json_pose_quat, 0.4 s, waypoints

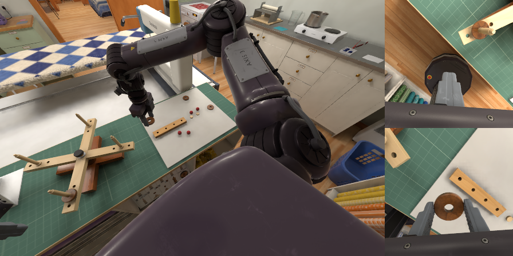R 529 -170 189, 0 -1 -100, 57 -83 0, 46. L 385 265 263, 0 0 -100, 50 -86 0, 0. Base. Head -44 54. Camera 109 -50 656, 42 -41 -81, -69 -72 0
{"right": {"position": [0.529, -0.170, 0.189], "rotation": [0.002, 0.955, 0.296, -0.001], "gripper": 0.046}, "left": {"position": [0.385, 0.265, 0.263], "rotation": [0.000, -0.965, -0.261, -0.002], "gripper": 0.000}, "base": [0.000, 0.000, 0.000], "head": [-0.764, 0.943]}

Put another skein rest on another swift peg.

{"right": {"position": [0.573, -0.024, 0.231], "rotation": [0.001, 0.955, 0.296, 0.002], "gripper": 0.036}, "left": {"position": [0.384, 0.266, 0.263], "rotation": [-0.001, -0.965, -0.261, -0.001]}}
